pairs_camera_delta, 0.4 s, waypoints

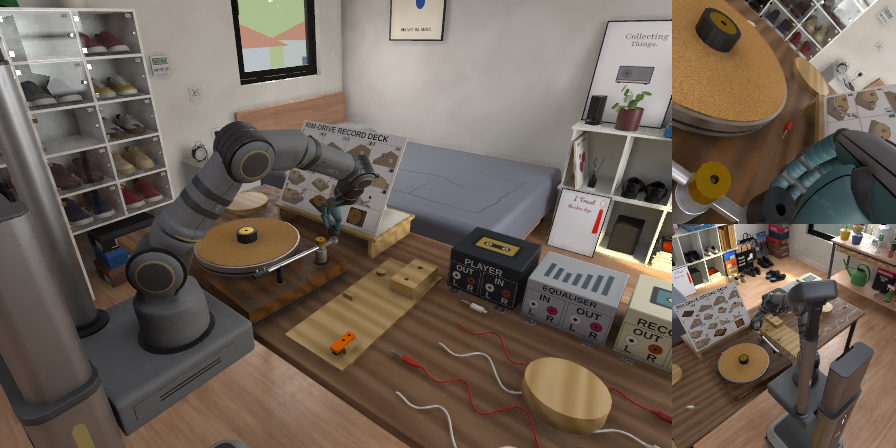R -9 11 1099, 3 89 45, -55 -36 75, 25, tips 13 20 104, 17 57 105, 4 58 105. Base. Camera 1417, -2 -90 -44

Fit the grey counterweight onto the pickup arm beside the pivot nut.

position x=+0 y=+11 z=+5 grip=-15 thumb thumb_x=+1 thumb_y=+16 thumb_z=-4 index index_x=+0 index_y=-10 index_z=-3 middle middle_x=+0 middle_y=-5 middle_z=-2 | base forward=+0 left=+0 turn_left=+0.0
